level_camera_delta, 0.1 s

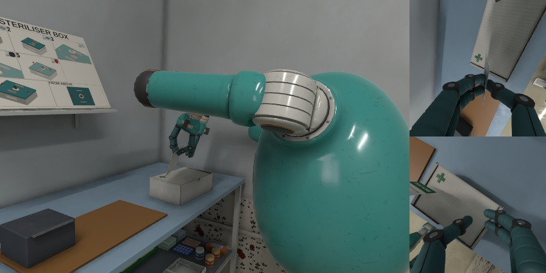R -52 242 1171, -28 96 -9, -9 6 99, 20, tips 0 -18 144, 12 19 146, -12 19 146. L -100 193 1000, -43 88 20, 85 47 -24, 0, tips 0 19 143, 12 6 143, -12 6 144. Base. Camera 398, 1 14 99, 100 -5 0

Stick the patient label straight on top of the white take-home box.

R473499532511479502506t500496501i500502501m500502501 L510502547495501508500t500491497i500506497m500506497 B500500500
